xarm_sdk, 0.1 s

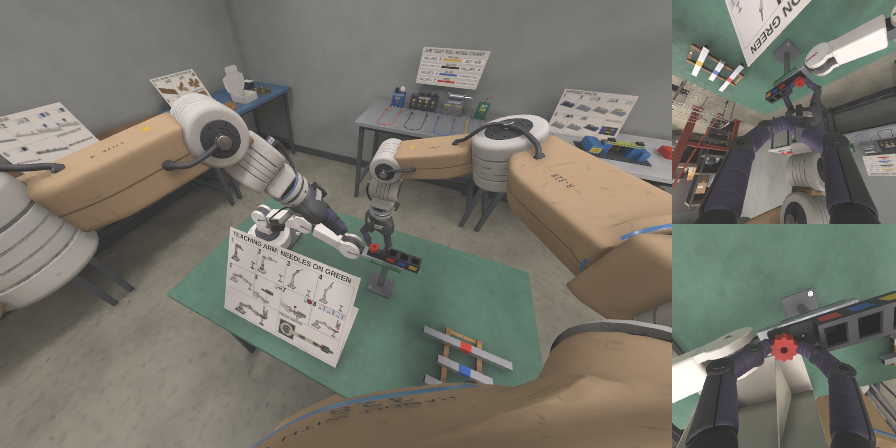R 458 -304 202, 0 -1 -100, -92 -38 0, 23, tips 0 -20 146, 0 19 146. L 409 -167 396, 1 -60 -80, 100 5 -3, 0, tips 0 8 146, 0 -1 145. Base. Camera 93 -31 757, 65 -25 -72, -36 -93 0
right.set_servo_cartesian([458.3, -303.5, 201.8, 179.8, -0.8, -67.7])
right.set_gripper_position(152)
right.move_thumb(0.0, -19.8, 145.8)
right.move_index(0.0, 19.3, 146.1)
left.set_servo_cartesian([408.6, -167.0, 396.4, -178.2, 36.6, 93.7])
left.set_gripper_position(0)
left.move_thumb(0.0, 8.2, 145.5)
left.move_index(0.0, -1.3, 145.3)
base.move(0.0, 0.0, 0.0)

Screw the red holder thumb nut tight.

right.set_servo_cartesian([458.0, -304.8, 201.9, 180.5, -0.6, -97.2])
right.set_gripper_position(51)
right.move_thumb(0.0, 11.5, 130.0)
right.move_index(0.0, -21.8, 121.2)
left.set_servo_cartesian([408.1, -167.4, 396.5, -178.2, 36.6, 93.7])
left.move_thumb(0.0, -21.5, 126.6)
left.move_index(0.0, 36.0, 115.3)
